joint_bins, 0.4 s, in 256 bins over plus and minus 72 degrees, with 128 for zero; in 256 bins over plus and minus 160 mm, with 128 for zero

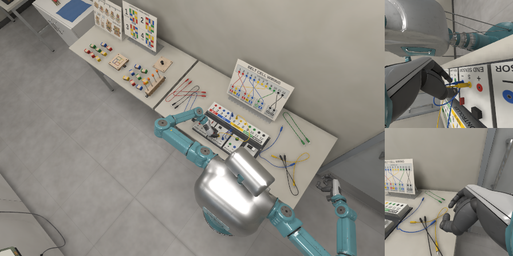R joints 70 111 -72 131 126 -27 18, 380 -321 1059, 6 71 -70, 100 -8 0, 9, tips 17 30 106, 18 64 108, 6 44 74. L joints 68 98 -88 115 143 -63 -154, 308 334 922, 44 -44 -79, 65 76 -6, 9, tips 15 -30 124, 15 -64 126, 7 -43 73. Torso joints 298. Base. Camera -132 -48 2387, 23 34 -91, 63 -77 -13

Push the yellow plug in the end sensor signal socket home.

128 128 128 128 128 128 128 24 128 128 128 128 128 128 128 128 128 132 133 136 133 129 122 137 23 128 128 128 128 128 128 128 128 129 128 128 128 128
